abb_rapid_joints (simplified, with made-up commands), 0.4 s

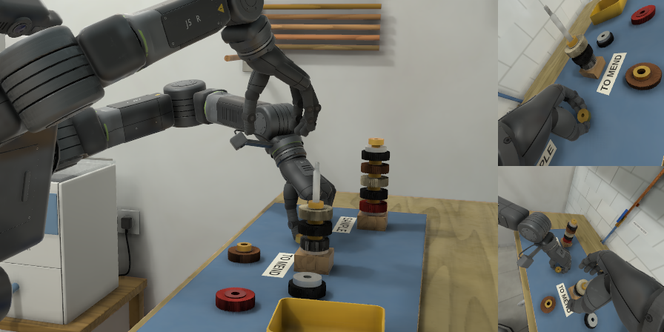R joints 127 7 -83 68 107 -70 28, 523 125 1108, -15 17 -97, 74 67 0, 67, tips 15 5 124, 21 87 125, 4 88 126, -12 88 122, -28 89 109. L joints 123 60 -111 102 98 -50 4, 554 245 897, 0 0 -100, -81 59 0, 21, tips 15 -28 124, 24 -65 125, 7 -64 125, -10 -43 56, -22 -42 51. Torso joints 173. Camera 766 -897 1233, -26 95 -18, 96 27 1
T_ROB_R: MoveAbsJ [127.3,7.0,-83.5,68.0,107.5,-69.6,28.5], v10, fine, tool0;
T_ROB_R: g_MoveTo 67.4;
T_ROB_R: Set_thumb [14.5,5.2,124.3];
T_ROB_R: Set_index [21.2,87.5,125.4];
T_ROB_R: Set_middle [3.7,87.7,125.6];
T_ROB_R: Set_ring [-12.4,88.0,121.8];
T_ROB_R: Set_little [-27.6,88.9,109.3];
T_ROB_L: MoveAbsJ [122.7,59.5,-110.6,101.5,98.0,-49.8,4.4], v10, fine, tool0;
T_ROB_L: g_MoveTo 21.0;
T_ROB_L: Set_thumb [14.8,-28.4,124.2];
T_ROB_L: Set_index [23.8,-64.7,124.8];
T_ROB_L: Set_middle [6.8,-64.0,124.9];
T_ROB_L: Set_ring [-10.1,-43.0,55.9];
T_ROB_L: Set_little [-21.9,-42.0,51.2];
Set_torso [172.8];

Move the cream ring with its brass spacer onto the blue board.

T_ROB_R: MoveAbsJ [122.1,3.5,-85.0,54.0,107.9,-67.5,20.2], v200, fine, tool0;
T_ROB_R: g_MoveTo 67.1;
T_ROB_R: Set_thumb [14.6,5.3,124.4];
T_ROB_R: Set_index [21.2,87.7,125.4];
T_ROB_R: Set_middle [3.7,88.1,125.6];
T_ROB_R: Set_ring [-12.4,88.2,121.8];
T_ROB_R: Set_little [-27.8,90.0,109.3];
T_ROB_L: MoveAbsJ [122.8,59.6,-110.6,101.7,97.9,-49.9,4.5], v10, fine, tool0;
T_ROB_L: g_MoveTo 5.5;
T_ROB_L: Set_thumb [17.3,-44.4,120.0];
T_ROB_L: Set_index [22.0,-53.7,121.3];
T_ROB_L: Set_middle [6.7,-59.9,123.6];
T_ROB_L: Set_ring [-10.2,-43.2,55.7];
T_ROB_L: Set_little [-21.3,-41.3,51.4];
Set_torso [171.7];
